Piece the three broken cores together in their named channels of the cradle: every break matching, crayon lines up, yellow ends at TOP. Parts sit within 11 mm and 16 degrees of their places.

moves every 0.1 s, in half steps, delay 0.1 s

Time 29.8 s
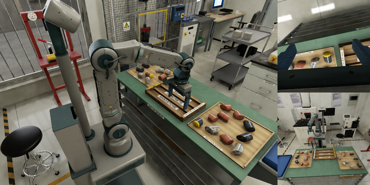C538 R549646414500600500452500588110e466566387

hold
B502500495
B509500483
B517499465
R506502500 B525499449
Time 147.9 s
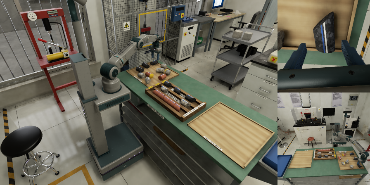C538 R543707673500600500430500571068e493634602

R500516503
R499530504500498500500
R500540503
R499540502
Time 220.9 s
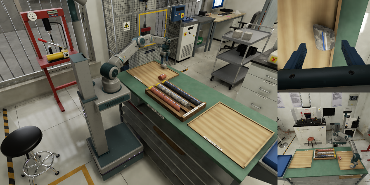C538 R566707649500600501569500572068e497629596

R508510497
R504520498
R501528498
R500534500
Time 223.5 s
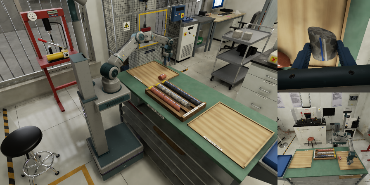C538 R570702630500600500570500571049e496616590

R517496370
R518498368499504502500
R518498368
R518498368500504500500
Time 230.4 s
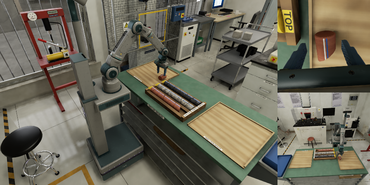C538 R551708589500600500429500570068e492589561

hold
hold
R504508501
R507518504501502498500
R508530506
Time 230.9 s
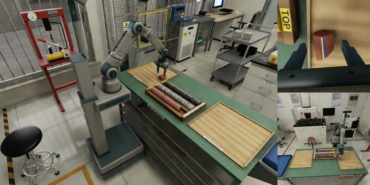C538 R551708590500600500429500570068e493589561

R505536504500502500500
R503536503
R502530501
R500520500
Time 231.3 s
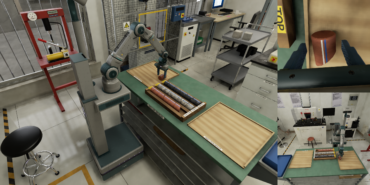C538 R552715591500600500430500571068e496593563

R500512500
hold
hold
hold
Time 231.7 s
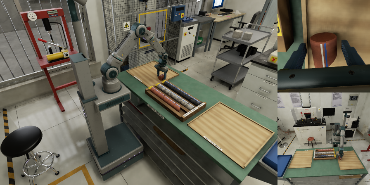C538 R552719591500600500430500571068e498595564

R498500499500500500470
hold
hold
hold
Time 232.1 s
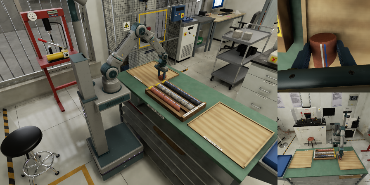C538 R552719591500600500430500571049e498595564

R501492498
R501478498
R503456490500496500500
R505434473500490500500
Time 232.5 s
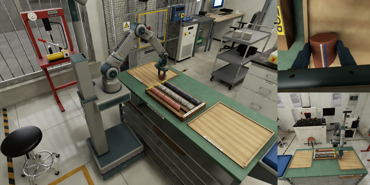C538 R552716591500600500429500571049e497594564

R513428445500482500500
R521440418500472500500
R526462396500466500500
R529482383498462499500
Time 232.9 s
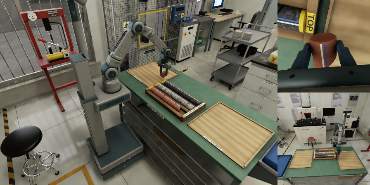C538 R556702577500600500419500558049e493586554

R530492378498458499500
R532498377500458500500
R532498377500458500500
R532498377500458500500
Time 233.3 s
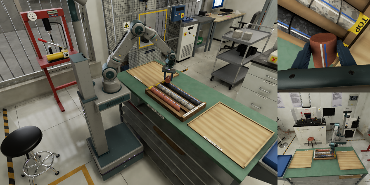C538 R562701550500600500405500530049e495584539

R529498377498458499500
R529500377498460499500
R532498377500460500500
R532498377500458500500
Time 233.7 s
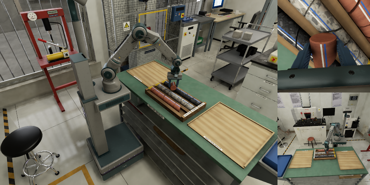C538 R569701523500600500400500499049e499586524

R532498377498458499500
R530496378498458499500
R530498378500458500500
R529498380500460500500
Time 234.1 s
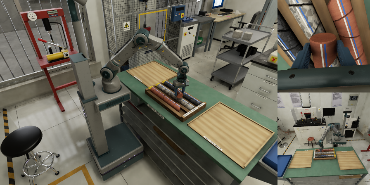C538 R576701496500600500405500468049e502591509

R526498393500464500500
R520498412500470500500
R516498435498478499500
R510498458498486499500
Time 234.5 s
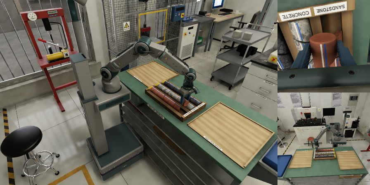C538 R581701474500600500416500445049e505599496

R505498478500492500500
hold
hold
R499498502
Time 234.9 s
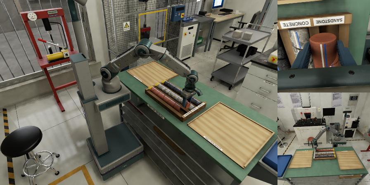C538 R582701470500600500420500441049e506602492

hold
R500502500
R497510500
R496522499
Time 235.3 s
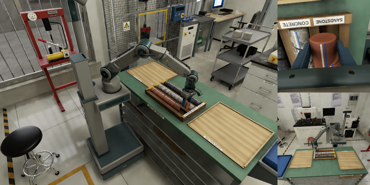C538 R582702470500600500419500441049e506602492

R494534495
R495540490
R493542489
R492540491
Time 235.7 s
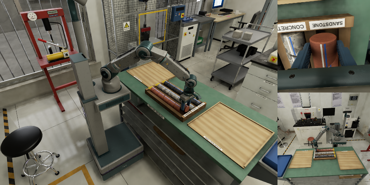C538 R581710469500600500419500441049e508604491

R494534492
R497526495
R498516496
R498506499
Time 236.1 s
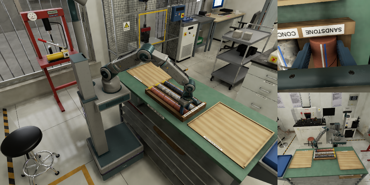C538 R580717467500600500419500441049e509608489

hold
hold
R500498500
hold
R500500500500500500511
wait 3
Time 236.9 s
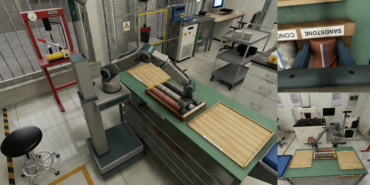C538 R580718467500600500419500441049e510608489

hold
hold
R499494502
R499480502
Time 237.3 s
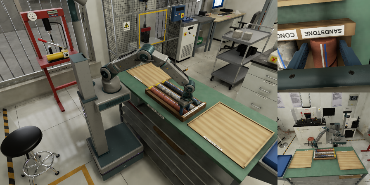C538 R580717467500600500419500441060e510608489

R496460502
R492442503498504499500
R482436511498514499500
R471442522497524500500
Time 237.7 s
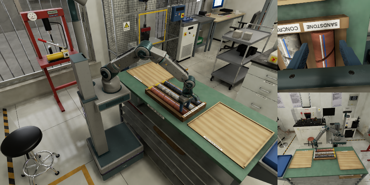C538 R579708468501600499418500443060e507604490

R461450530496532499540
R453450536495540496540
R446440538495544496539
R445424540495544496500
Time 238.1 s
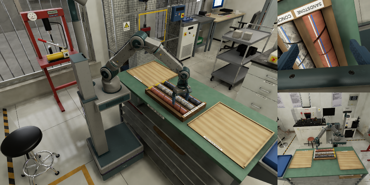C538 R570696475502600496406501466110e498591498

R446406541495544496500
R445388540495546496500
R445368540495546496500
R445348540497544495500
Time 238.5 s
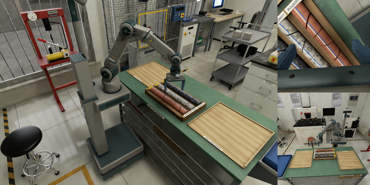C538 R558674483504600491400504500110e482577511

R445332540497544495500
R446318538497544495500
R452324535497540495500
R460342529497532495500
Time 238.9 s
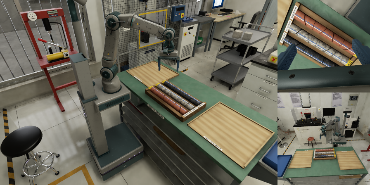C538 R546637492506599487406510532110e460568521

R471376522497524497500
R481418513498516499500
R492454506500508500500
hold
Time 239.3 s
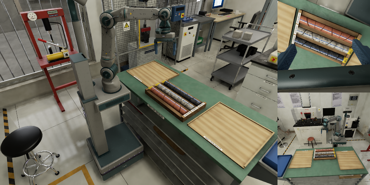C538 R541614496506599484413513547110e451566525

R500496500
hold
hold
hold
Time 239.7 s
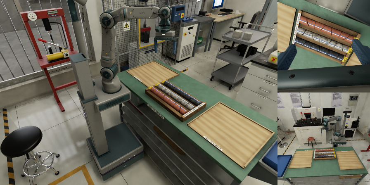C538 R540612496506599485413513547110e451566525

hold
hold
hold
hold
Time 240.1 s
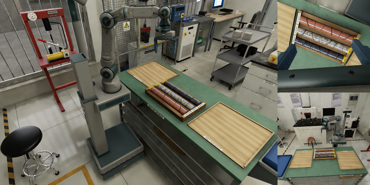C538 R540612496506599485413513547110e451566524

done
